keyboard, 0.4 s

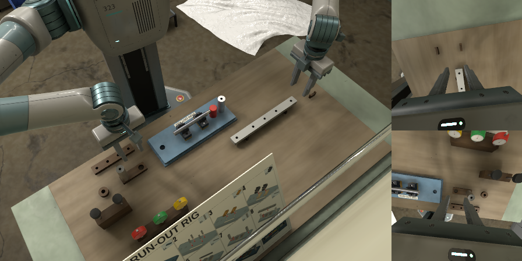R -220 835 412, 0 100 0, -81 0 -58, 44. L 331 886 677, 0 100 0, 58 0 -81, 48. Base. Camera 977, -3 87 50, 100 4 0

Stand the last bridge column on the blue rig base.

R> a33 f8 s25 L> a1
